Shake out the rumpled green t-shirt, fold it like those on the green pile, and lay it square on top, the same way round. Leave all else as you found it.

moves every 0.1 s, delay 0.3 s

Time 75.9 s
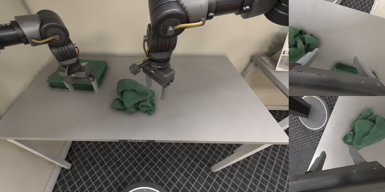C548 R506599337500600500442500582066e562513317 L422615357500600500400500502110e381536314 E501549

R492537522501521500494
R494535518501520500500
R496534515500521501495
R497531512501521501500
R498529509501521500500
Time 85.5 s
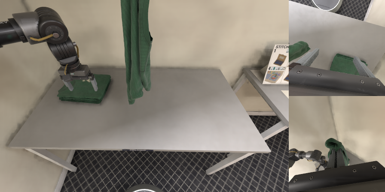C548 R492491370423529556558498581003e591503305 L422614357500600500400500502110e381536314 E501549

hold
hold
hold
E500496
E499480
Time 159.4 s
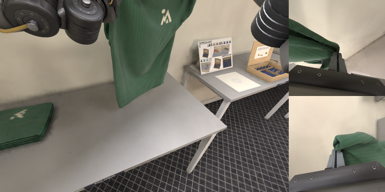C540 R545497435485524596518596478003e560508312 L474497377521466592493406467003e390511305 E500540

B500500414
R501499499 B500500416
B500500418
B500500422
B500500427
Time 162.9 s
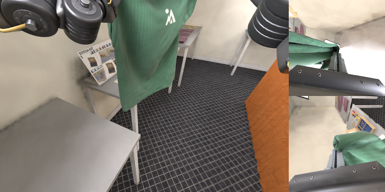C540 R544496435485524596518596479002e559509313 L474497377521466592493406467003e390511306 E500540

B500500548
R499499499 B500500553
B500500558
L499500500 B500500563
R499499500 B500500568
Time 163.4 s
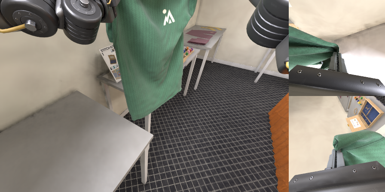C540 R544497435485524596518596478002e558509313 L473497377521466592493406467003e389511304 E500540

B500500572
B500500576
R498499499 L498499498 B500500579
B500500582
L499499499500499499500 B500500584
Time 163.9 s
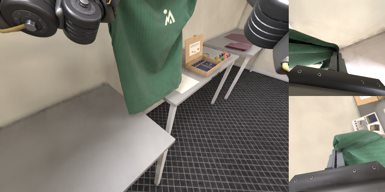C540 R543497435485524596518596478002e557509313 L473497377521466592493406467003e389511304 E500540

B500500586
B500500589
L500499498 B500500590
B500500592
R499498499501499499500 B500500591
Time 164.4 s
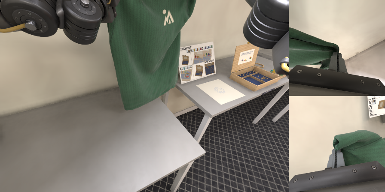C540 R543497436485524596518596478002e559509311 L473497377520466592492406467003e392511308 E500540

B500500590
B500500590
B500500589
B500500586
B500500586
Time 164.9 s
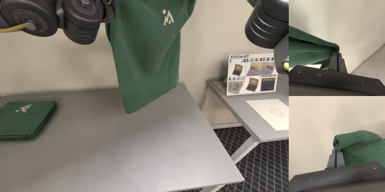C540 R543497436485524596519596479002e557509313 L473497377520466592492406467003e389511304 E500540

B500500582
B500501580
B500501576
B500501571
R502500499 B500501567
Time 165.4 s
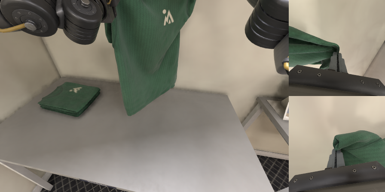C540 R543497436485524596519596479002e558509313 L473497377520466592492406467003e389511304 E500540

B500501563
R502499499 B500501558
R501499499500500500500 B500501553
L501499499 B500501547
B500501542
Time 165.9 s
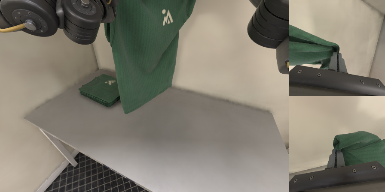C540 R543497436485524596518596479002e559509313 L473497377520466592492406467003e389511304 E500540

B500501536
R502500499 B499501529
R503500499 L502500499 B499501523
B500501517
R503499499 L503499499500501500500 B500501511
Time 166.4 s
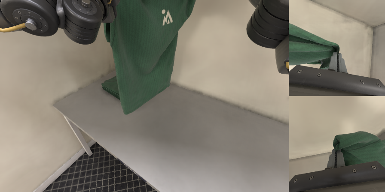C540 R543497435485524596518596479002e559509313 L473497377520466592492406467003e390511305 E500540

hold
hold
R501499499500501500500
hold
hold
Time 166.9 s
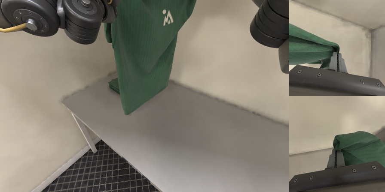C540 R544497435485524596518596479002e560508313 L474497377520466592492406467003e390511305 E500540

hold
hold
hold
B500500500
hold
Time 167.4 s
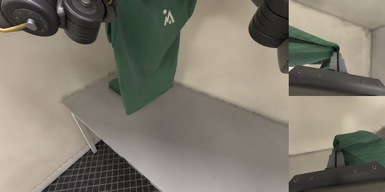C540 R544497435486524596518596478002e559508313 L474497377520466592492406467003e390511305 E500540

hold
hold
hold
hold
hold
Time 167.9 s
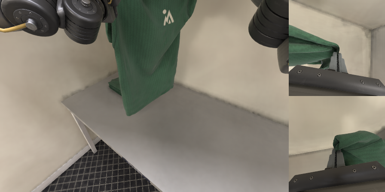C540 R544497435486524596518596478002e559508313 L474497377520466592492406467003e389511305 E500540

hold
hold
hold
hold
hold
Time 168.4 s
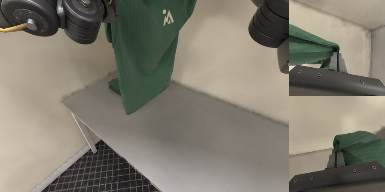C540 R544497435486524596518596478002e559508313 L474497377520466592492406467003e389511305 E500540

hold
hold
hold
hold
hold
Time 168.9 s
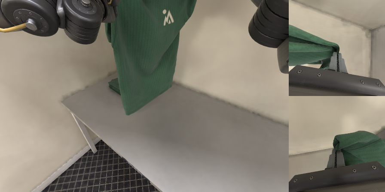C540 R544497435486524596518596478002e559508313 L474497377520466592492406467003e389511305 E500540

hold
hold
hold
hold
hold
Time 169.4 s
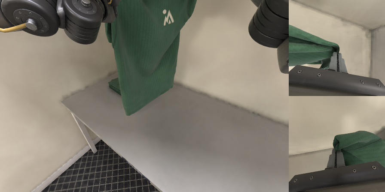C540 R544497435486524596518596478002e559508313 L474497377520466592492406467003e389511305 E500540

hold
hold
hold
hold
hold
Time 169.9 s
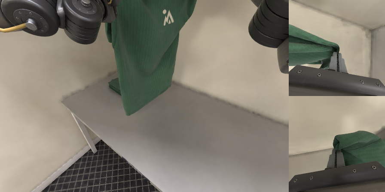C540 R544497435486524596518596478002e559508313 L474497377520466592492406467003e389511305 E500540

hold
hold
hold
hold
hold
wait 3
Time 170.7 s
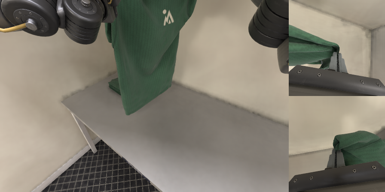C540 R544497435486524596518596478002e559508313 L474497377520466592492406467003e389511305 E500540

hold
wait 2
R493507500 L495507498
R485515501 L490513496
R481519502 L487517495
R482518502 L490516495499500500500
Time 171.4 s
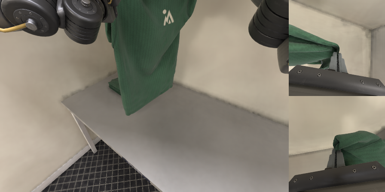C540 R544497435486524596518596478002e560508313 L474497377520466592492406467003e389511304 E500540

R492516498 L498516493496501500500
R503514493499500499500 L506514491494501501500e506519515
R512513490 L510512490492501501500e517514518
R513512489498499499500 L511511489491501501500e525503516
R513516487498499499500 L512515487489501501500e533485509
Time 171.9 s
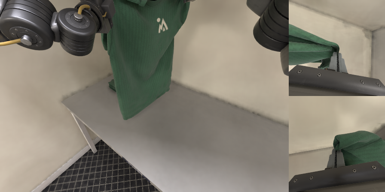C540 R537506435486524596518596478002e569511314 L470505375521469593492405471003e386516305 E500540

R514522483498498498500 L514522483485501502500e539463497
R517528479497499498500 L516527480481501502500e539448483
R521528477497499498500 L519527478479500502500e533447476
R521527477497499498500 L520527477479501503500e528455473
R520528477497498498500 L519529476479501503500e523461474
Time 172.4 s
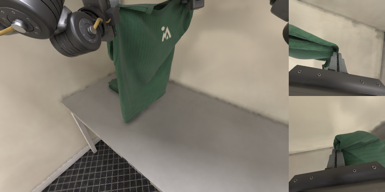C540 R543515429485528595521595476002e587513311 L476514368525489596494401490003e401507306 E500540

R518528478496498497500 L517529477479502503500e520467474
R518528479496499497500 L518529477479502502500e518472476
R520528479497499498500 L520528477479502502500e517476477
R521530478497499498500 L521529476479503503500e517481481
R522530478497499498500 L522529476479503503500e515489490
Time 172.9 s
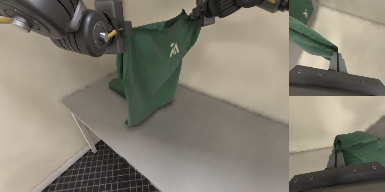C540 R553529418484533593525593471002e604517305 L485528357527523594498403524003e412488294 E500540

R521529479496499497500 L521530476479503503500e514497500
R520529479496499498500 L520530477480502502500
R519529479496498498500 L519529479480502502500
R520529479497498498500 L519528478480503502500
R520528479497499497500 L519527477479503502500
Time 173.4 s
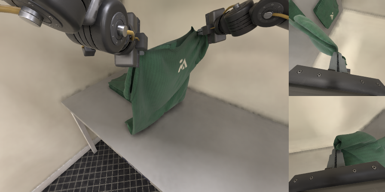C540 R562541408484538591528590467002e615522300 L494541347528552581504415553003e418483290 E500540

R520528478497499498500 L519528476479502502500
R519528477497499498500e520510482 L519528477480502502500
R520529477497499498500 L519529477480503502500
R521528477497499497500 L519530477480503502500
R521529478496499498500 L520531477480502503500e519516516
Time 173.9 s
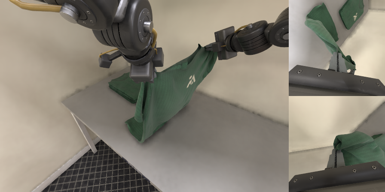C540 R573557396484544588532587463002e630530290 L505557334528579554509442581003e427488297 E500540

R520529479496499498500 L521530477480502503500e522517515
R520528479497499498500 L521529477480502502500e521520516
R520528478497499498500 L519529477480502502500
R519529478497498498500 L518529478480502502500
R519529478497498498500 L518528478479503502500
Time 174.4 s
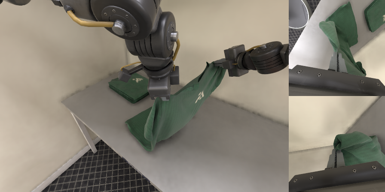C540 R583572385484549586536584459002e639537280 L515572323526594523515473595003e437497305 E500540

R520529478497499497500 L519528478479503502500
R520528478497499498500 L519527477480502502500
R515522483497499498500 L515521481484502502500
R508512491 L507511489
L501502497
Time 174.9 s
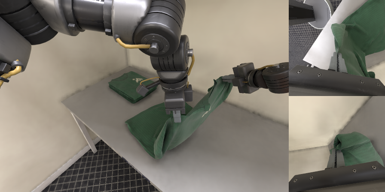C540 R592586374484554583540580455002e646546269 L524586312522597488519508598003e448511313 E500540

hold
hold
R500499500
hold
R501500500 L501500499
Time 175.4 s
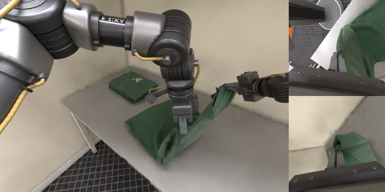C540 R596590370484556581541579454002e648547266 L527591308520595477520519596003e450514314 E500540

R501500502 L501499499
hold
hold
R500500500
hold
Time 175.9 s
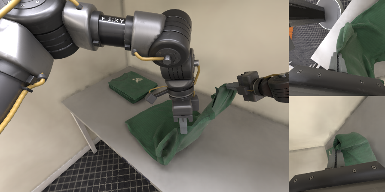C540 R596591371484556581541579454002e648547267 L528590308520595477520519596003e451514314 E500540

R500500500
hold
hold
hold
hold
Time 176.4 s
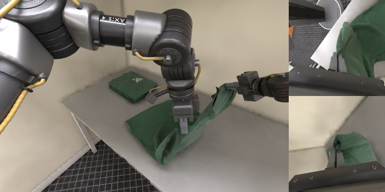C540 R596591371484556581541579454002e648547267 L528590308520595477520519596003e451514314 E500540

hold
hold
hold
hold
hold
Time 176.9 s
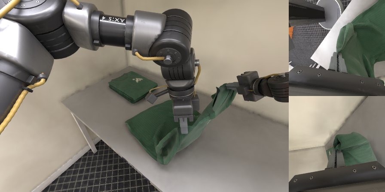C540 R596591371484556581541579454002e648547267 L528590308520595477520519596003e450514314 E500540

hold
hold
hold
hold
hold
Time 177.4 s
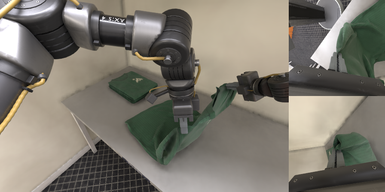C540 R596591371484556581541579454002e648547267 L528590308520595477520519596003e451514314 E500540

hold
hold
hold
hold
hold
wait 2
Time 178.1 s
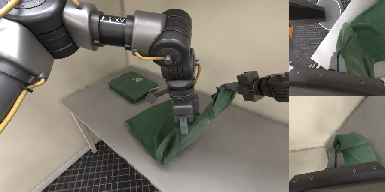C540 R596591371484556581541579454002e648547267 L528590308520595477520519596003e451514314 E500540

hold
hold
hold
hold
hold
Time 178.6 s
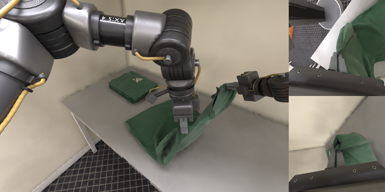C540 R596591371484556581541579454002e648547267 L528590308520595477520519596003e451514314 E500540

hold
hold
hold
hold
hold
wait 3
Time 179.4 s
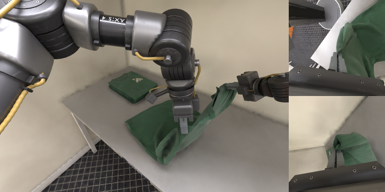C540 R596591371484556581541579454002e648547267 L528590308520595477520519596003e451514314 E500540

hold
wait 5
R499500501 L499500500
R498500501 B500500498
B500500497
R498499501 L498500500499499500500 B500500495
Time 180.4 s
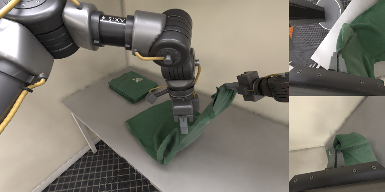C540 R596591371484556581541579454002e648547267 L528590308520595477520519596003e451514314 E500540

R497499501500499500500 L498500500 B500500494
R496500502 L497500501500499500500 B500500493
R494500503500499500500 L496499501 B500500492
R493500505500499500500 L495499501500499500500 B500500491
R491499505 L495499501500498500500 B500500489
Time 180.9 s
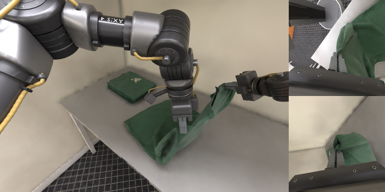C540 R595591372483556581541579454002e647547268 L527591308521595477519519596003e450515315 E500540

R490499506500498500500 L494500501 B500500488
R489499506 L493500502500498500500 B500500487
R488500507500497500500e494495511 L492500502500498500500 B500500487
R486500508e493494512 L491500502500497500500 B500500485
R484499509501497499500e493495512 L490500502500497500500 B500500484
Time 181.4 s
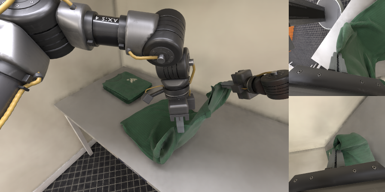C540 R590591374481556581542579455002e645546272 L524590309521595478517519597003e447515315 E500540

R483500509501497500500 L490500503500497500500 B500500483
R482500509500497500500 L490499503500497500500 B500500482
R481500510500497500500 L489500503499497500500 B500500481
R480499510500496500500 L488500502499497500500e487498501 B500500480
R478499510500496500500 L487500502500497500500 B500500480
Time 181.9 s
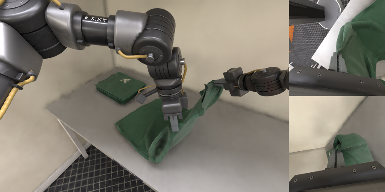C540 R583591379477556580544579458002e642544278 L520590310523595479512519598003e442515316 E500540

R477499511500496500500 L486499502500496500500 B500500479
R475500511500496500500 L486500502500496500500 B500500478
R475500511500496500500 L485500503500496500500 B500500477
R474500511500496500500 L485500502500496500500 B500500477
R473500510500496499500 L484499502500495500500 B500500476
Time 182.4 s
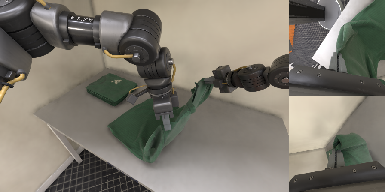C540 R572591384472556578547579461002e636543287 L514591312524595480505519598003e434515317 E500540

R472499510501495499500e483495518 L484500501500495500500 B500500475
R471499510501495500500 L483500502500495500500 B500500475
R470499511500495500500 L483500501500496501500 B500500475
R468500510500495500500 L483499501500496501500 B500500474
R469499510500495500500 L483499501499495500500 B500500474
